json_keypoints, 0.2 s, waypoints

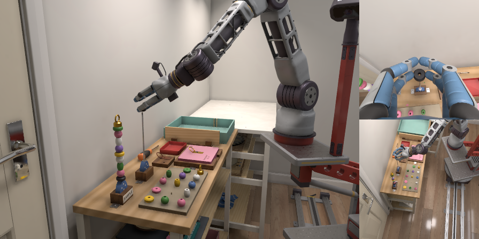R 938 131 1063, 75 -38 -54, -46 -89 0, 0, tips 18 -8 144, 18 7 144, -18 21 147, -18 -19 147. Base. Camera 899 1130 1243, -9 -97 -24, -100 10 -1
{"arm": {"points": [848.5, 177.4, 1127.6, 942.9, 140.1, 1062.8, 933.8, 122.4, 1062.8], "thumb": [18.4, -8.1, 144.3], "index": [18.4, 7.5, 143.8], "middle": [-18.4, 20.7, 147.1], "ring": [-18.4, -19.5, 147.1]}, "base": [0.0, 0.0, 0.000]}

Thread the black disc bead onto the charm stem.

{"arm": {"points": [848.6, 177.9, 1105.6, 942.9, 140.6, 1040.7, 933.7, 122.8, 1040.6], "thumb": [18.4, -7.6, 144.7], "index": [18.4, 7.0, 143.6], "middle": [-18.4, 9.6, 143.7], "ring": [-18.4, -8.2, 143.5]}, "base": [0.1, 0.1, 0.000]}
